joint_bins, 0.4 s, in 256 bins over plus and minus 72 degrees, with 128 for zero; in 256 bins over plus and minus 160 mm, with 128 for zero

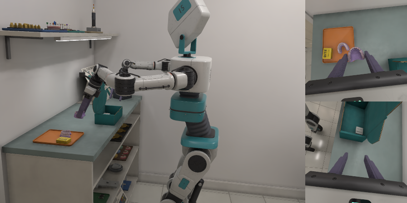R joints 82 50 -81 78 -74 73 -73, 571 -226 96, 13 46 -88, 98 10 20, 60. L joints 86 47 -84 98 -113 82 61, 586 253 112, 41 7 -91, 17 -99 0, 62. Torso joints 364. Base. Camera -103 1579 547, 21 -95 -24, -97 -23 4

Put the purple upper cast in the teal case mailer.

142 127 120 143 104 130 150 120 131 120 126 149 128 139 155 104 128 128 128 128
